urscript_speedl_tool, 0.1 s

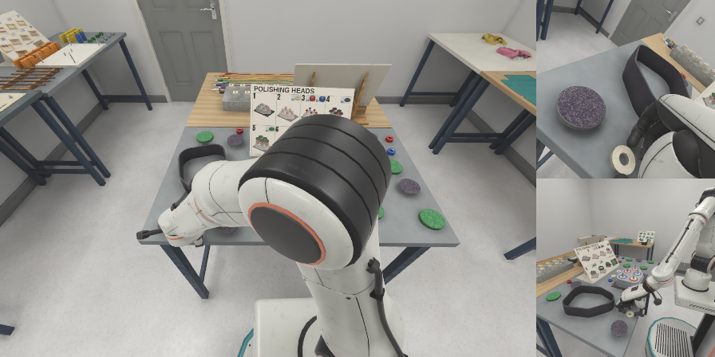R -231 714 398, 0 100 -1, -13 1 99, 26, tips 23 33 154, 24 99 156, 9 62 105, -14 57 93, -30 55 85. Base. Camera 713, 0 75 66, 100 0 0

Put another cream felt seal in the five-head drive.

speedl(in_tool([0.000, 0.000, 0.000, 0.00, 0.00, 0.00]), a=5)
rq_move(221)
set_thumb([0.000, 0.000, 0.000])
set_index([0.000, 0.000, 0.000])
set_middle([0.000, 0.000, 0.000])
set_ring([0.000, 0.000, 0.000])
set_little([0.000, 0.000, 0.000])
set_base([0.000, 0.000, 0.00])
